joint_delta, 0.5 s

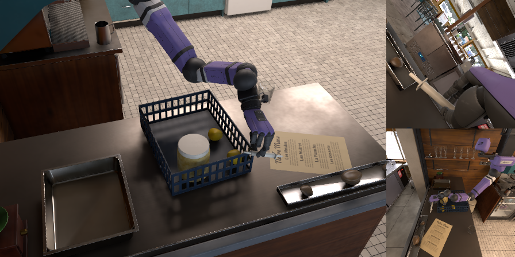R joints -30 46 74 56 -56 -51, 693 217 158, 32 -23 -92, 94 22 27, 11, tips 15 31 121, 24 58 122, 7 56 123, -8 28 65, -17 31 57. Torso joints 295. Base. Camera 1417 -253 1008, -70 24 -67, 31 95 1

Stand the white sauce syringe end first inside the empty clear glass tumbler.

R379464620574513282489t501512496i499496499m499493497r500500500l501499501 B500500500
